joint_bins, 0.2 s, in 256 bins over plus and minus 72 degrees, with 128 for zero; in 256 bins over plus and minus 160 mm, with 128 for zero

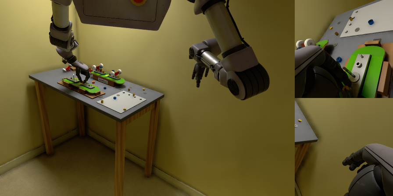R joints -36 30 139 9 -65 24, 306 -329 1006, 0 0 -100, 100 0 0, 96, tips 15 -12 123, 26 105 124, 5 106 125, -16 106 122, -40 102 103. L joints 33 20 43 55 -79 -95, 524 366 848, 0 0 -100, -30 95 0, 5, tips 16 -37 125, 21 -58 125, 5 -56 125, -12 -42 56, -28 -39 52. Torso joints 764. Base. Camera -693 -130 1348, 90 4 -43, 9 -99 8

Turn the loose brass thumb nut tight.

128 128 128 128 128 128 255 128 128 128 128 128 128 128 128 128 128 128 128 128 128 128 123 129 136 129 130 136 14 129 136 130 128 123 130 128 124 130 128 128 128 128 128 128 128 128 128 128
